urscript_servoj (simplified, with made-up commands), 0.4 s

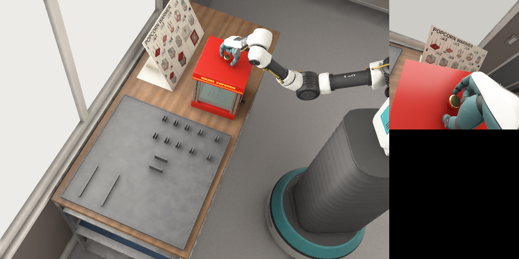R joints 58 8 74 -20 -98 39, 636 -370 279, 10 3 -99, 62 -78 4, 30, tips 15 15 124, 15 76 125, 7 44 70, -10 41 63, -22 40 56. Torso joints 342. Base. Camera 940 754 1583, -10 -51 -86, -100 5 8
servoj([1.0199, 0.1434, 1.2941, -0.3437, -1.7076, 0.6865])
rq_move(176)
set_thumb([0.015, 0.015, 0.124])
set_index([0.015, 0.076, 0.125])
set_middle([0.007, 0.044, 0.070])
set_ring([-0.010, 0.041, 0.063])
set_little([-0.022, 0.040, 0.056])
set_torso([0.342])
set_base([0.000, 0.000, 0.0000])

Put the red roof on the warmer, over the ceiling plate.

servoj([1.0166, 0.1441, 1.2907, -0.3426, -1.7020, 0.6885])
rq_move(180)
set_thumb([0.016, 0.017, 0.124])
set_middle([0.006, 0.043, 0.074])
set_ring([-0.010, 0.040, 0.066])
set_little([-0.021, 0.039, 0.059])
set_base([0.000, 0.000, 0.0004])
